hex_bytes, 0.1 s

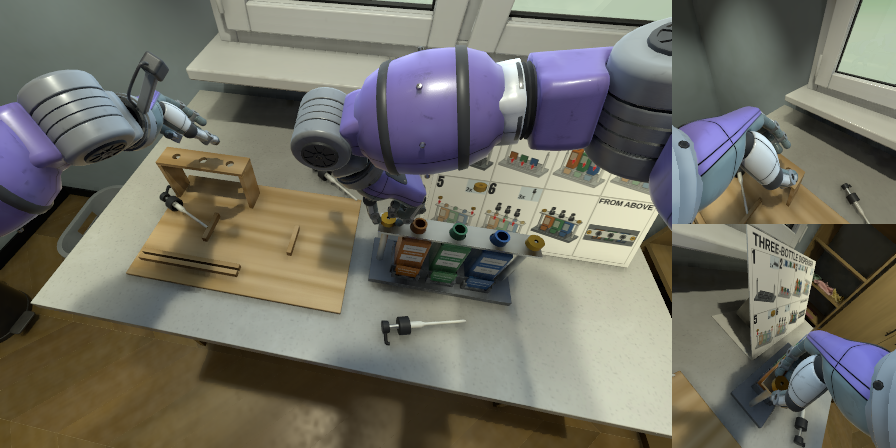R 90 418 315, 0 100 -1, 99 0 11, 21, tips 16 27 124, 24 62 126, 6 63 125, -10 43 56. L -221 330 427, 46 78 42, 67 0 -74, 34, tips 15 -22 125, 24 -71 125, 7 -71 125, -10 -40 66. Base. Head 3 54. Camera 573, 0 81 58, 100 0 0

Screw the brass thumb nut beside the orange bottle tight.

7FD7FE7C8813808696BEE80080080080C8098027FF814801800800800800800800800800800A4E800800800800800800800800800800800800800800800800800
